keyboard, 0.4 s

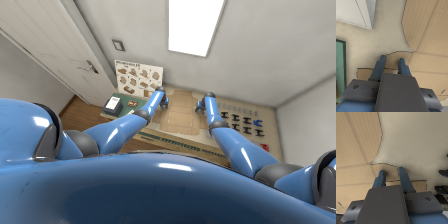R 274 886 463, -11 99 2, 98 11 -14, 37. L -32 886 506, 11 99 -2, 98 -11 -13, 36. Base. Head 9 63. Camera 1751, 0 89 46, 100 0 0

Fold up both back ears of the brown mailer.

R> a7 r2 w1 x1 L> d7 r2 s1 x1
